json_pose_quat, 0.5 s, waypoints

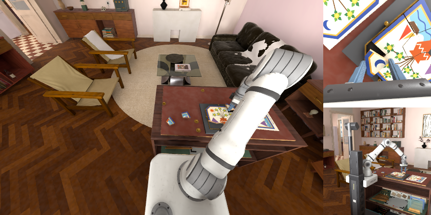R 534 -337 897, 0 0 -100, -82 57 0, 54. Base. Head 3 52. Camera 0 154 1530, 62 3 -78, 5 -100 0
{"arm": {"position": [0.534, -0.337, 0.897], "rotation": [0.001, 0.464, -0.886, -0.002], "gripper": 0.054}, "base": [0.000, 0.000, 0.000], "head": [0.052, 0.900]}

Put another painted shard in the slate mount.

{"arm": {"position": [0.531, -0.351, 0.895], "rotation": [0.001, 0.385, -0.923, 0.000], "gripper": 0.050}}
